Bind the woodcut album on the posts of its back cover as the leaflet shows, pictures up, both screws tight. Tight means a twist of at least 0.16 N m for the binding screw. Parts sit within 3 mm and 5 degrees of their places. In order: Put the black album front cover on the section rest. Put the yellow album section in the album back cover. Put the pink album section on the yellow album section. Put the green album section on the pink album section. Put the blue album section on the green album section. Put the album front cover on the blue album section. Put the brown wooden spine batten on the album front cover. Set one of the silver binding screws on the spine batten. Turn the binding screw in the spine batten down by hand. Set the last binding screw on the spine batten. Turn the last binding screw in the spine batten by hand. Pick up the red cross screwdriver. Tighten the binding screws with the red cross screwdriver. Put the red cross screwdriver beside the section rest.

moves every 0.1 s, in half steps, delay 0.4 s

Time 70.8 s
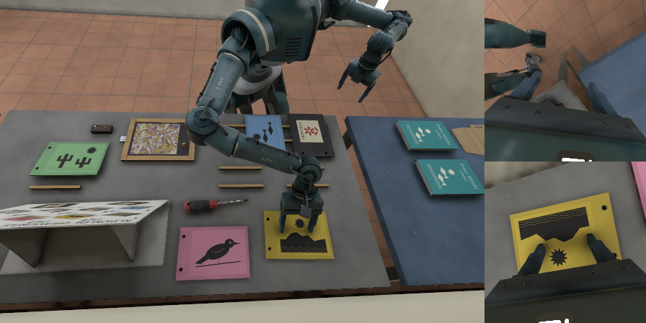C559 R553679297502586449400500497080e482622349 L620661432500600500570500429090e666620490

hold
R497504503
R497496503
R498482501
R500464500500502500500
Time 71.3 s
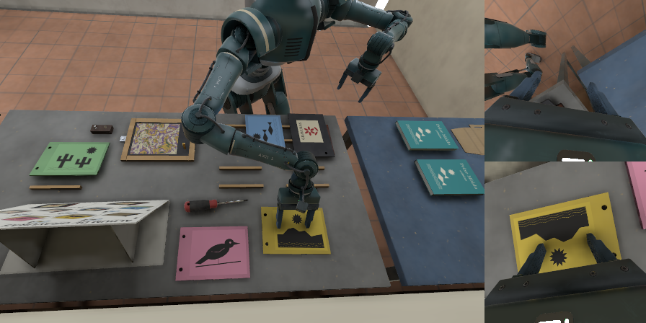C559 R551679300502586449400500497080e480622350 L620661432500600500570500429090e666620490

R500448500502504499500
R497440500502508496523
R487450497508522488500
R479468497516542479500
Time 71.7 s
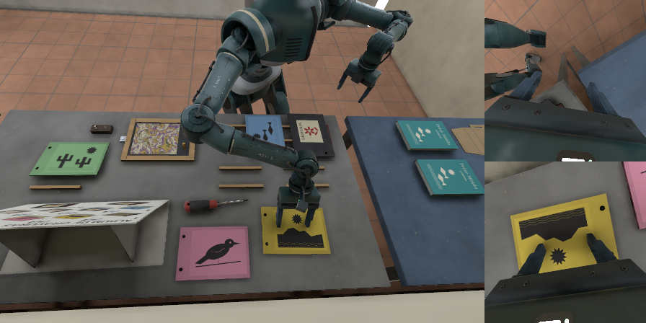C559 R551676300501587450400500498080e479621350 L620661432500600500570500429090e666620490

R472484494522560474500
R468496495527572473500
R466500497528578471500
R466500497528580474500e497492500
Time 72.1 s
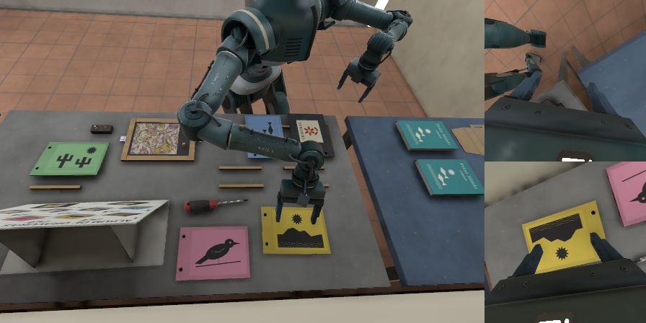C559 R549665300501589454401507510097e478618350 L620661432500600500570500429090e666620490

R465500495529582481500
R465498495527582486500
R466498497525580490500 L500500500503502500500
R469498497523576494500
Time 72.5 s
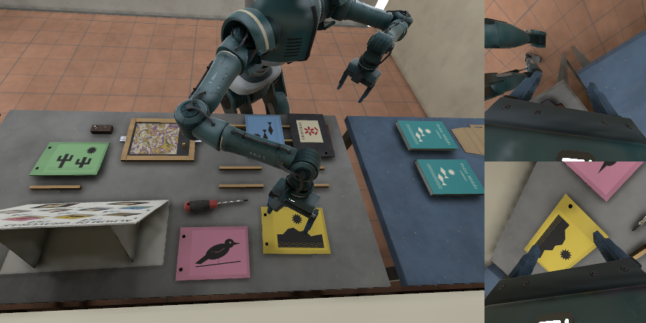C559 R543664299501596472424519562103e477618351 L620661432500600500570500429090e666620490

R477500498519558498500 L500500500500500500500
R486500499513538500500
R493498498507520499500
R497500500503506500500
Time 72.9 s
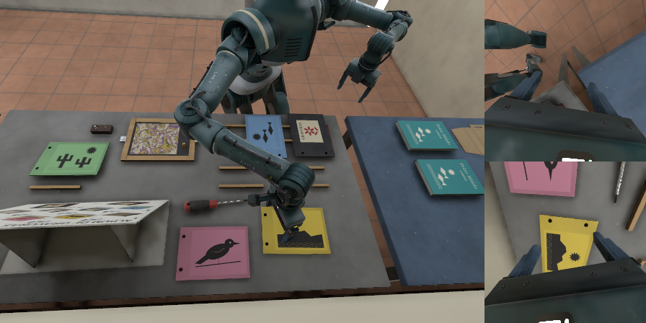C559 R536664299500599489468510594103e477617350 L620661432500600500570500428090e666620490

R500500500
hold
R500502500
R500512500
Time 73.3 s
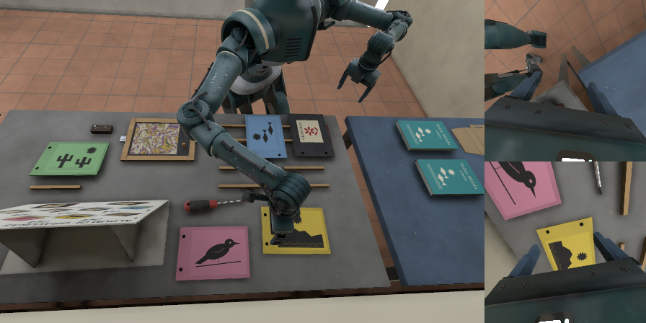C559 R532664298501600500500500600103e479617350 L620661432500600500570500428090e666620490

R500526500
R499544498
R499556498
R500554500
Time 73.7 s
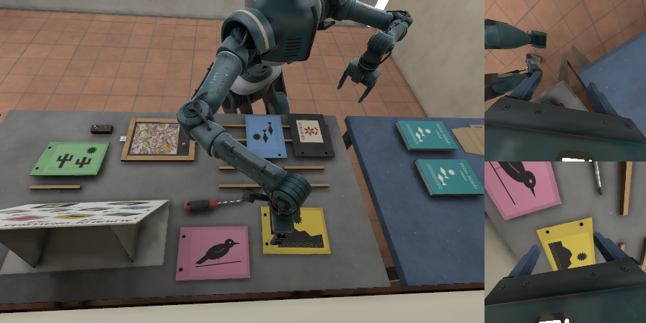C559 R532664298500600500500500600103e479617350 L620661432500600500570500428090e666620490

R503544500
R502532499
R500522500
R500512500
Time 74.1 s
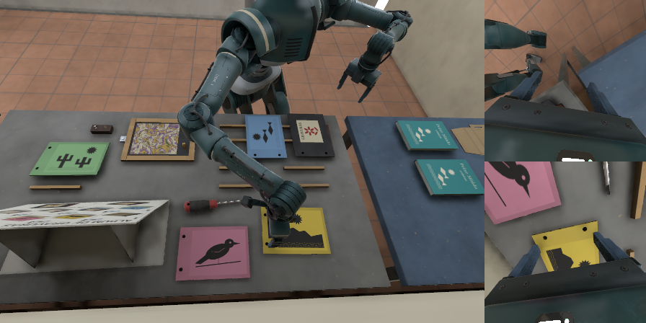C559 R532674298500600500500500600103e479620350 L620661432500600500570500428090e666620490

R500508500
hold
R500506500500498500500
hold
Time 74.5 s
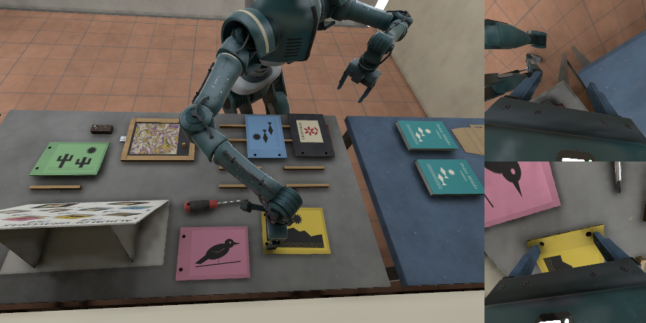C559 R532680298500600500500500600103e479622350 L620661432500600500570500428090e666620490

hold
R500510500
R500514503500502500500
R499514508500510500500
R500514516501520502500
R502514527500536503500e484492506
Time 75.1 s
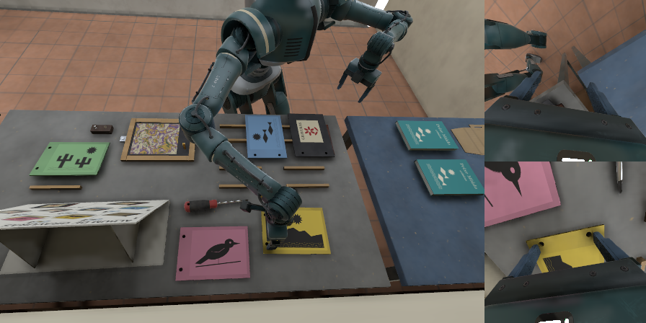C559 R533680298500600500499500600103e479622350 L620661432500600500570500428090e666620490

R502514534500548500500
R504514536500552500500
R509514536501554502500
R513514538501554502500
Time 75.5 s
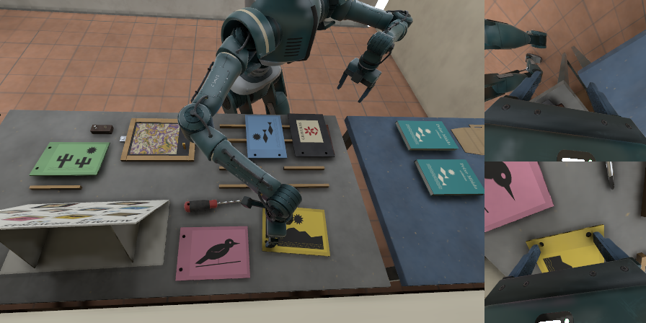C559 R533680299501600500506500600103e478622351 L620661432500600500570500428090e666620490

R516514536500554500500
R520514533500556500500
R521514529501556502500
R526514528501554502500
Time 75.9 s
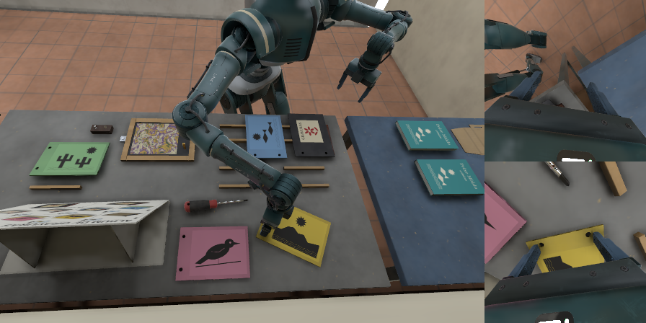C559 R535680307500600500546500589103e475620352 L620661432500600500570500428090e666620490

R529514526501554502500
R531514521500554500500
R532514517500554500500
R534514513501554502500
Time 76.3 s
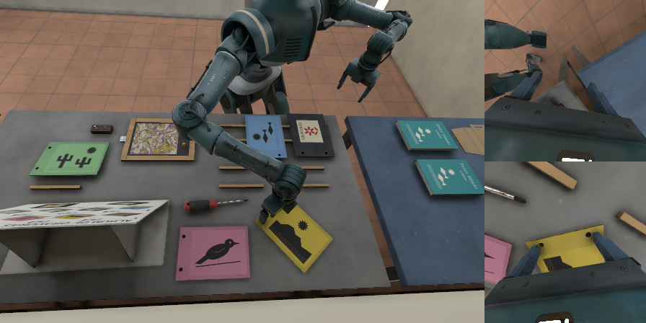C559 R539680314501600500577500563103e474621352 L620661432500600500570500428090e666620490

R535514510501552502500
R529514507498542501500
R518514503500530500500
R507514502501516502500
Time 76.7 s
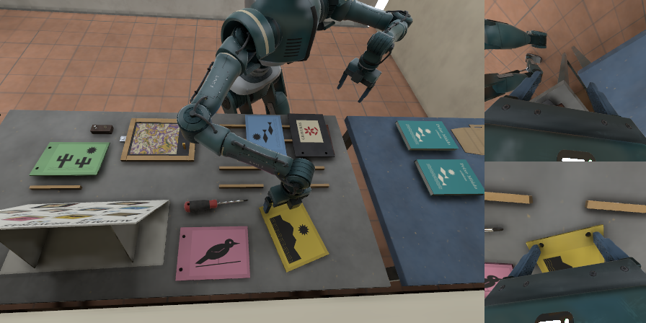C559 R545680318501600500596500529103e477623351 L620661432500600500570500428090e666620490

hold
hold
R500510500
R500504500
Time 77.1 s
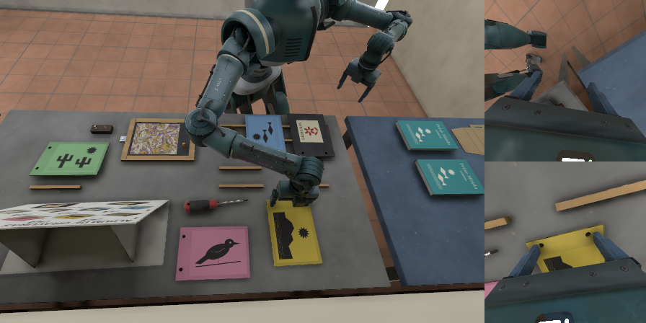C559 R551680319501600500600499502103e482625350 L620661432500600500570500428090e666620490

R500488500
R501470502
R503448500e502478496
R505438503500496500500 L503500497
R524444514500480500500 L514502489
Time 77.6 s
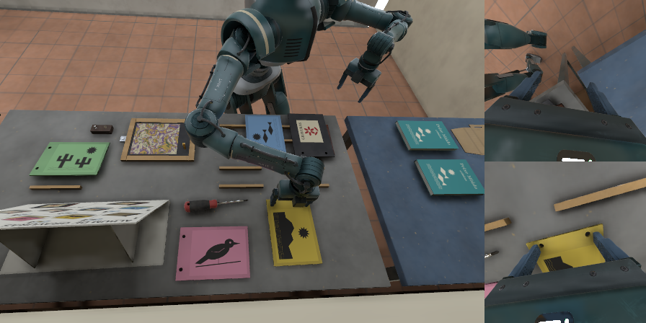C559 R551680319500600500600500501103e482625350 L620661432500600500570500428090e666620490

R548456527500462500497 L528504480500500500510
R578474545500438500500 L543504467
R598488556500420500500 L557504459498500501500
R610498565500410500500 L563504454
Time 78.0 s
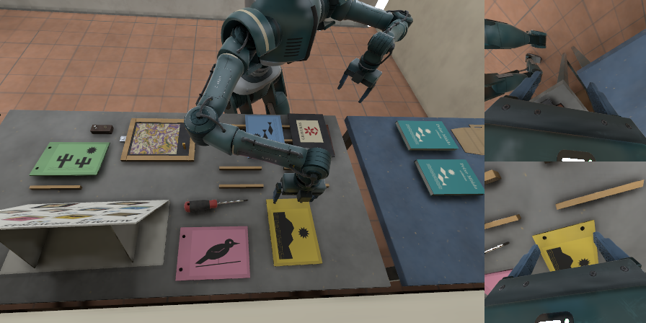C559 R552669319500600500600500504103e483621349 L621661431500600500570500428090e666620490

R613500565500408500500 L564504452
R613500565502408499500e607502500 L563502451
R614500567502408499500e607496508 L564502452
R614498567499408498500e608490515 L564504452
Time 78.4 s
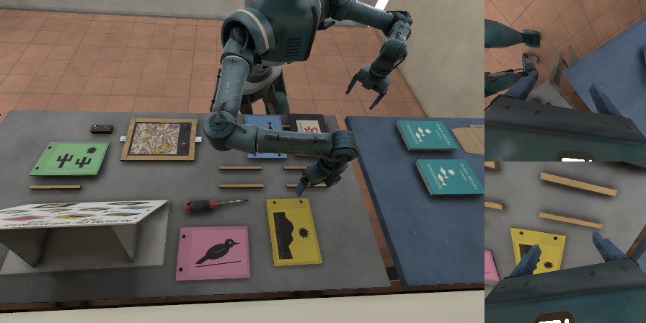C559 R570664329500600500586500551100e495622346 L631662423499600500570501429100e666620489

R614498567499408498500 L564504452497500500500
R613500565500406497500 L563504451
R613500565500408497500 L561504452
R611500562499412498500 L560504453
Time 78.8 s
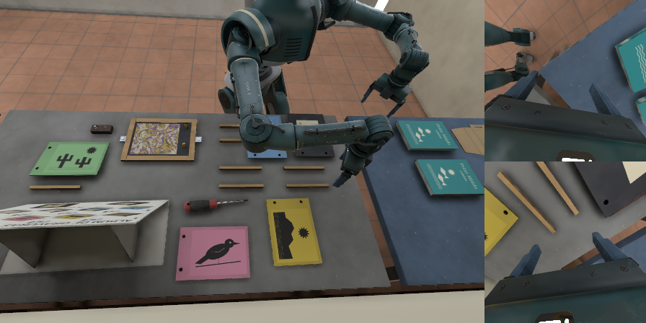C559 R595664343501600501533499594100e518623345 L644662413499600500570501428100e665619485

R601498557499418498500 L557502459
R575498544499436498500 L543502467
R548500527500460497500 L526500478497500500500
R523500512500480497500 L512500490
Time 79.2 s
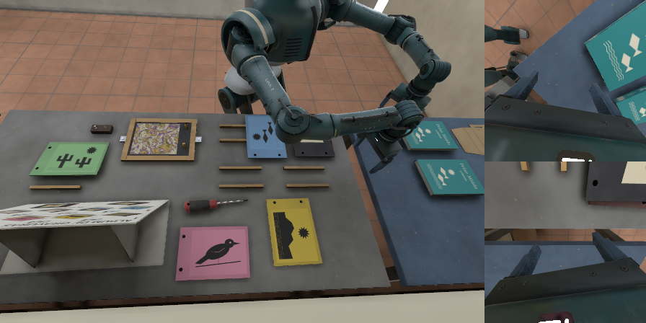C559 R619664357501600501465499594100e542621352 L658663402498600499570501428100e663619478

R508500504
hold
L500500500
hold
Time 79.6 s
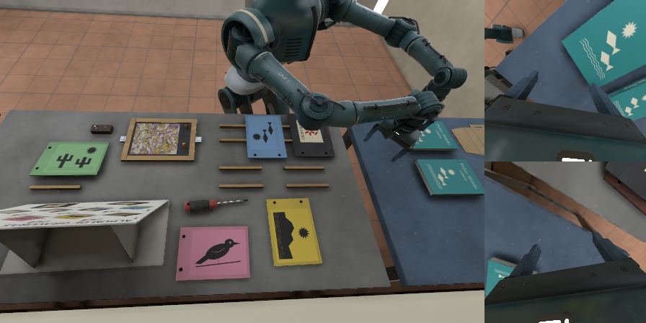C559 R634664365501600502431500572100e558618363 L666664395498600498570500428100e661618471

hold
B500499497
B502498489
B504496477
B506494465
B507492454
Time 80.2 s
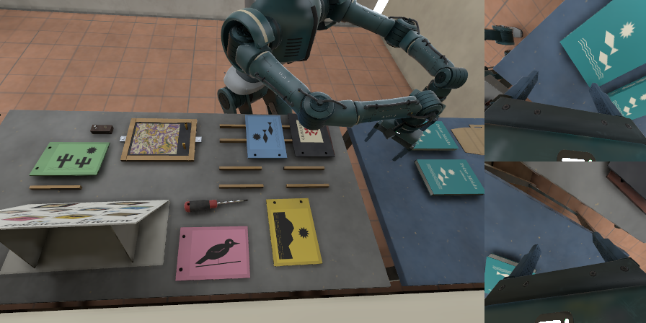C559 R634664366502600501430500571100e559618363 L666664395498600498570500428100e661618471

B508491445
B510489437
B511488431
B511487426
